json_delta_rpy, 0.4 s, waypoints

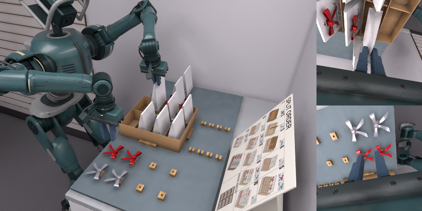R 481 -234 189, 1 0 -100, -99 -12 -1, 24. L 461 134 229, -5 37 -93, -99 -13 0, 8. Base. Camera 971 -744 778, -41 72 -55, 86 50 1

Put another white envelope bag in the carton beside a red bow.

{"right": {"position": {"x": -0.1, "y": 0.1, "z": -0.1}}, "left": {"position": {"x": 0.0, "y": 0.0, "z": -17.1}, "rotation": {"roll": -0.2, "pitch": -0.5, "yaw": -0.5}, "grip": 0.06}}
